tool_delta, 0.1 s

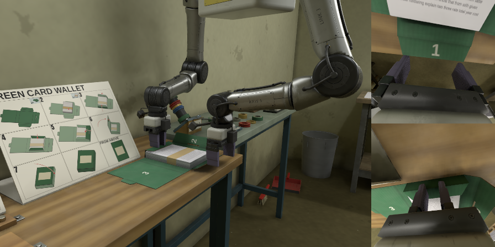R -100 321 1059, 0 100 0, 56 0 83, 26. L 118 322 912, 3 100 2, 58 -4 81, 94. Base. Camera 363, 0 23 97, 100 -1 0

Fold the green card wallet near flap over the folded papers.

R502501505500500500500 L514501486500501501500 B500500500
